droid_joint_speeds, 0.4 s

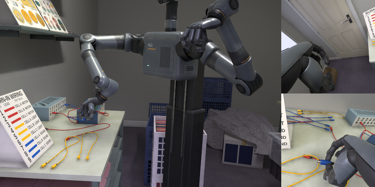R joints 78 55 -105 114 -134 85 -5, 457 -189 917, 34 14 -93, 21 -97 -7, 0, tips 16 36 107, 25 57 109, 6 45 63, -14 43 56. L joints -7 57 56 136 81 -99 13, 393 440 1298, 20 -2 -98, -97 11 -20, 10, tips 18 -28 107, 26 -65 109, 6 -44 75, -13 -40 67. Torso joints 769. Base. Camera 1229 1117 1307, -65 -74 -16, -75 66 4

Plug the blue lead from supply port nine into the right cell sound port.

[0.06, 0.13, 0.01, 0.11, 0.04, 0.02, -0.02, 1.00, 0.000, 0.000, 0.000, 0.000, 0.000, 0.000, 0.000, 0.000, 0.000, 0.000, 0.000, 0.000, 0.00, 0.00, 0.01, 0.01, 0.00, -0.01, 0.00, 0.89, 0.000, 0.000, 0.000, 0.000, 0.000, 0.000, 0.000, 0.000, 0.000, 0.000, 0.000, 0.000, 0.000, 0.000, 0.000, 0.000]
